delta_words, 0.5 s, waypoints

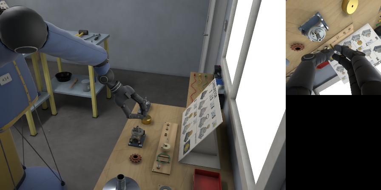R 11 655 949, 65 76 -6, 59 -45 67, 0, tips 0 -9 176, 15 10 178, -15 6 177. Base. Camera 810, 1 50 87, 100 -2 0

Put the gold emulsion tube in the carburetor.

R left 22 down 19 near 17 tipaway 0t500504499i500495498m500499500 B500500500
